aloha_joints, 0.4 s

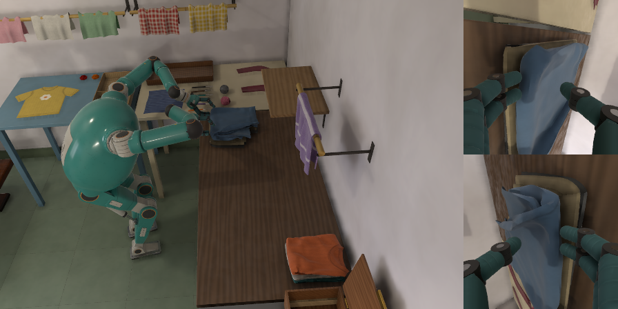R joints 126 45 -89 126 46 -104 -60, 538 -55 861, 79 -17 -59, -58 12 -81, 46, tips 0 -32 145, 12 31 146, -12 31 146. L joints 109 73 -77 131 -145 68 86, 585 119 859, 78 -20 -59, 58 -12 81, 45, tips 0 32 146, 12 -30 147, -12 -31 147. Torso joints 319. Base. Camera 219 -1709 2170, 19 72 -67, 95 -30 -5
[1.906, 1.281, -1.349, 2.290, -2.531, 1.191, 1.492, 0.36, 0.000, 0.032, 0.146, 0.012, -0.030, 0.147, -0.012, -0.031, 0.147, 2.206, 0.783, -1.555, 2.196, 0.802, -1.818, -1.052, 0.36, 0.000, -0.032, 0.145, 0.012, 0.031, 0.146, -0.012, 0.031, 0.146, 0.319, 0.000, 0.000, 0.000]

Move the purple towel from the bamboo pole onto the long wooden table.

[2.046, 1.318, -1.333, 2.277, -2.234, 1.216, 1.373, 0.36, 0.000, 0.031, 0.146, 0.012, -0.031, 0.147, -0.012, -0.031, 0.146, 2.307, 0.820, -1.497, 2.185, 1.027, -1.771, -1.076, 0.37, 0.000, -0.033, 0.145, 0.012, 0.031, 0.146, -0.012, 0.032, 0.146, 0.319, 0.000, 0.000, 0.000]
